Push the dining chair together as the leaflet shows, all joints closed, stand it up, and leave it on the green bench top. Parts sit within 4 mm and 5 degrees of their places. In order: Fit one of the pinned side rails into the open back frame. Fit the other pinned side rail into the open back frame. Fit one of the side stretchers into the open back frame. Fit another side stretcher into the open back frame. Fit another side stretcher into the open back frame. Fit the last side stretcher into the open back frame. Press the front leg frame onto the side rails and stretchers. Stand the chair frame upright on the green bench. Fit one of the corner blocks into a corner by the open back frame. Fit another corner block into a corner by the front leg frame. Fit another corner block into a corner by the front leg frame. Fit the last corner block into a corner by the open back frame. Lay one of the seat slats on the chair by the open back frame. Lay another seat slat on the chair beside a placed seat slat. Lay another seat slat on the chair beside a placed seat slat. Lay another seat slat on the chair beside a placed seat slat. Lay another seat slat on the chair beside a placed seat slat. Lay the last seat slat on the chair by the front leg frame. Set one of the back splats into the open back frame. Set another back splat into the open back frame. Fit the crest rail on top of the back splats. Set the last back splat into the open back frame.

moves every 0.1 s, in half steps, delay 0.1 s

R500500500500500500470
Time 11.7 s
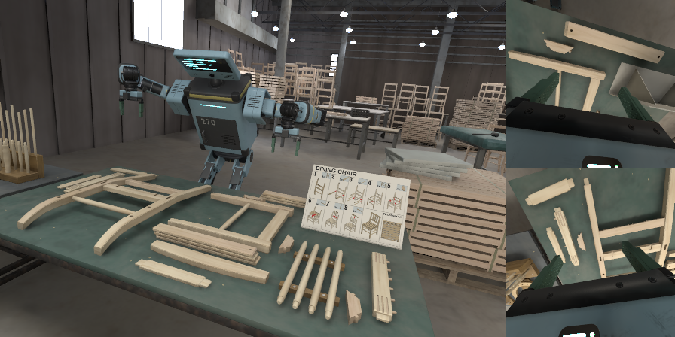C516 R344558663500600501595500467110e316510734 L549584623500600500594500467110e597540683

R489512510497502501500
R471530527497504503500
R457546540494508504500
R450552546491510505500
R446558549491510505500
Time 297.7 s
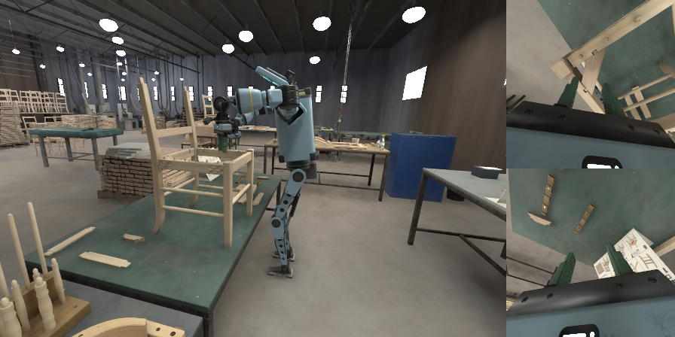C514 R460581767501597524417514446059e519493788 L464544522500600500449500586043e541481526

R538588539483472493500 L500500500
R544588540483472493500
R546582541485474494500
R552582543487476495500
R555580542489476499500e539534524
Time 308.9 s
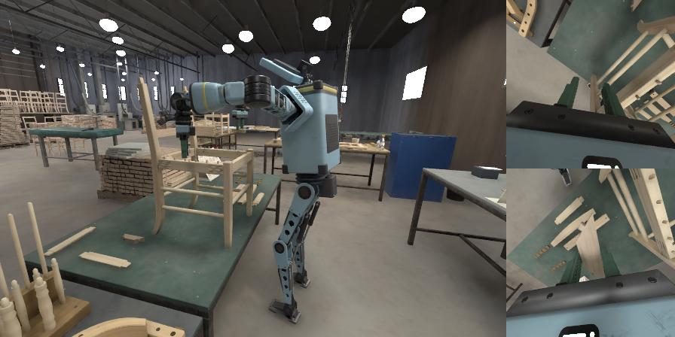C514 R478530650501600501437501423034e545479685 L428544482500600500482500598043e500481458

B478541473
B479541472
B479541472
B479540473
B479539474
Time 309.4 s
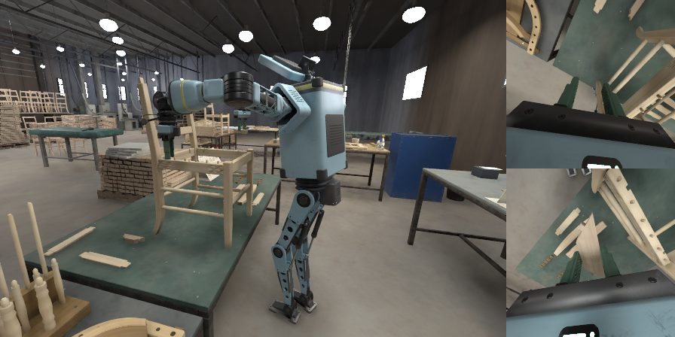C514 R481530635501600501429501429034e553479663 L415544473500600500493500600043e484481442

B479539474
B480538475
B481536476
B481535476
B482534477
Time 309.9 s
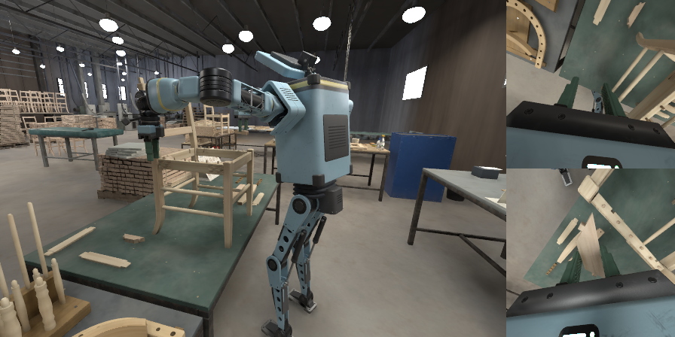C514 R484530621501600501423501436034e557479643 L402545466500600500502500600043e468481429

B483532478
B484531480
B484529481
B485528481
B486526482
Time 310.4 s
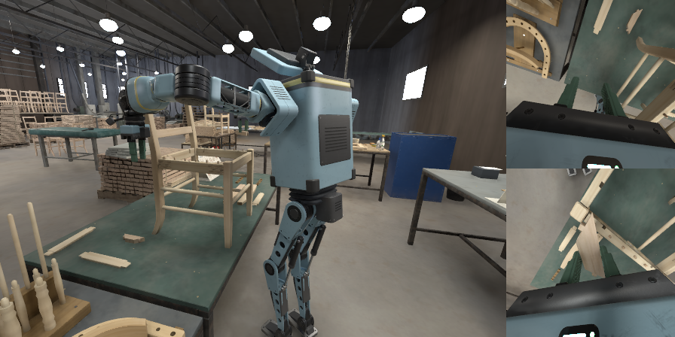C514 R485530609501600501418501443034e559479625 L391545461500600500510500600043e454481419

B487524484
B488521486
B490519487
B491517488
B492515490
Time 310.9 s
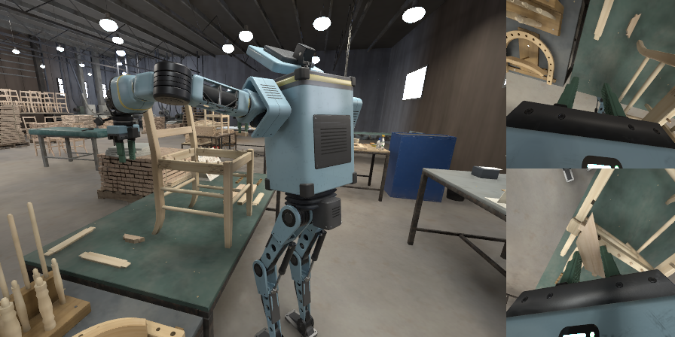C514 R485530601501600501415501447034e560479613 L383544458500600500516500599043e444481413

B493513491
B494511493
B495508494
B496506496
B498504498
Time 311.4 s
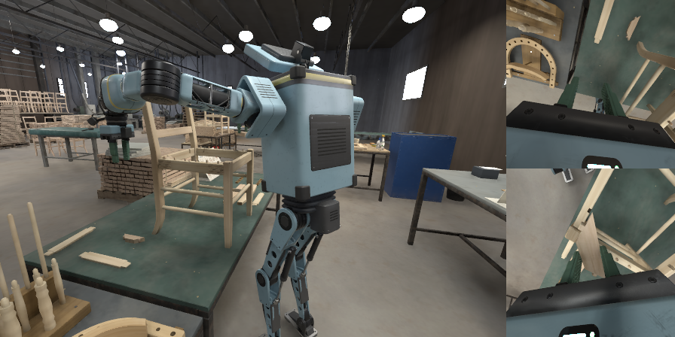C514 R485530596501600501413501450034e561479608 L379545457500600500518500598043e439481410

hold
hold
hold
hold
hold
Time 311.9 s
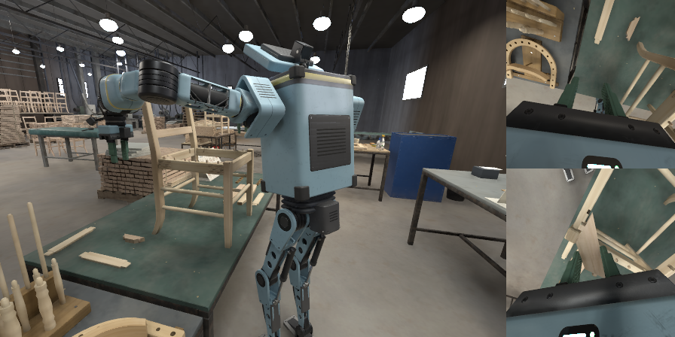C514 R485530596501600501413501450034e560479607 L379544457500600500518500598043e439481410

hold
hold
hold
R496526491
R492552482499500502500
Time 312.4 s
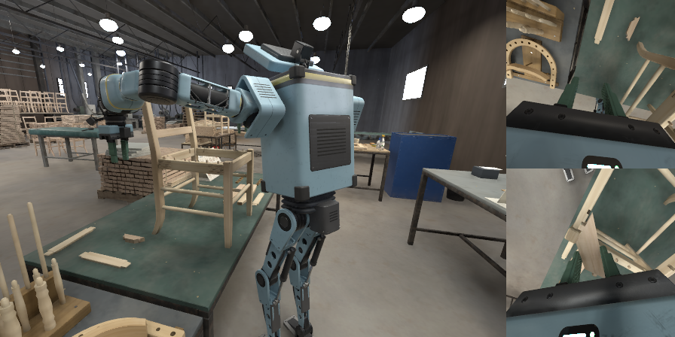C514 R484532596501600501413501450034e560480607 L379544457500600500518500598043e439481410

R492568482
R493568487
R497562494
R498550499
R500530500
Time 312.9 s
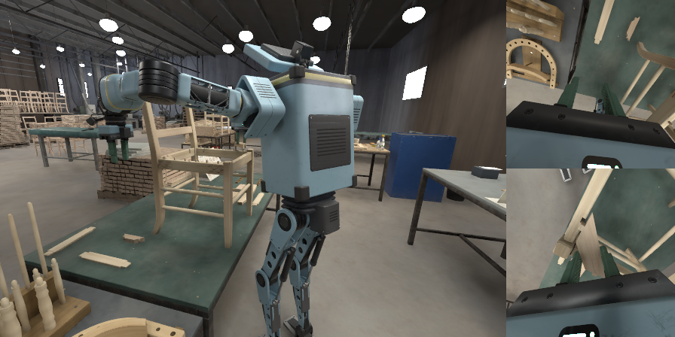C514 R483549592500600500413500450034e558489608 L379544457500600500518500598043e439481410

hold
hold
hold
R500502500e502492501
R503506499500498500500e502494501
R501508498
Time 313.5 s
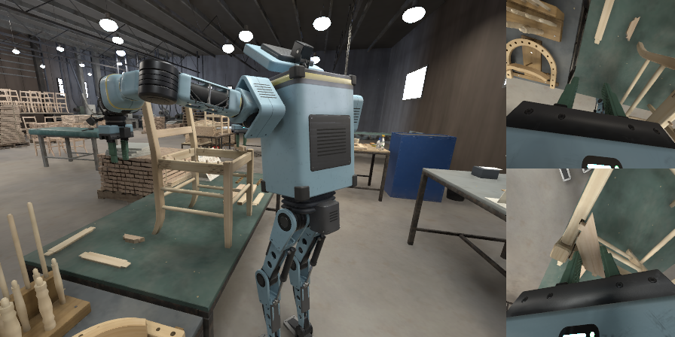C514 R483551592500600500413500450034e558489608 L379545457500600500518500598043e439481410

R501508498
R501512498
R500512500
R499510502
R500508500
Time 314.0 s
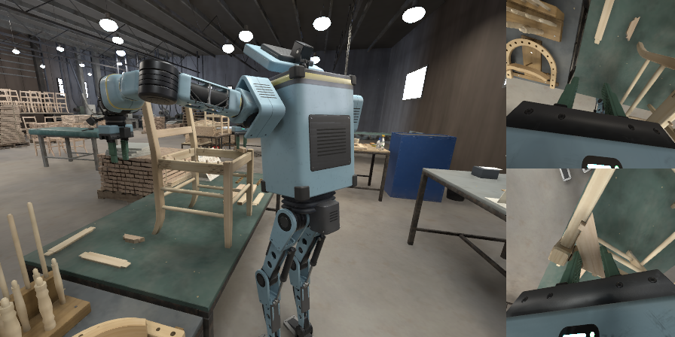C514 R483554592500600500414500449034e558491608 L379544457500600500518500598043e439481410

R500506500
R500506500
R500508500
R500508500
R500508500
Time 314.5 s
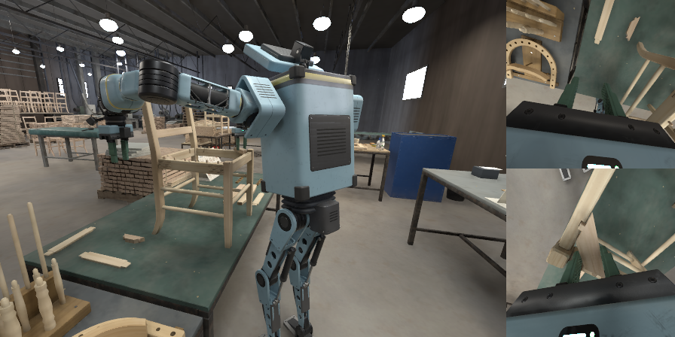C514 R483556592500600500414500449034e558492608 L379544457500600500518500598043e439481410

R500508500
R500510500
R500510500
R500510500
R500510500
